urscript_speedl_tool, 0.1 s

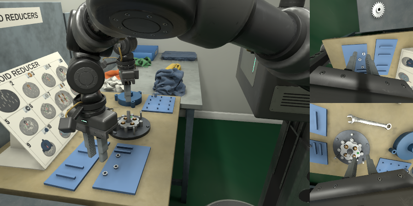R -109 341 769, -1 100 0, -25 0 97, 27. L -142 339 418, 0 100 0, -89 0 46, 26. Base. Camera 1306, 0 43 90, 100 0 0

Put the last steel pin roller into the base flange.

speedl(in_tool([-0.167, 0.209, 0.021, 0.00, 0.00, 0.00]), a=5) # right
rq_move(193) # right
speedl(in_tool([0.000, 0.000, 0.000, 0.00, 0.00, 0.00]), a=5) # left
rq_move(194) # left
set_base([0.000, 0.000, 0.00])
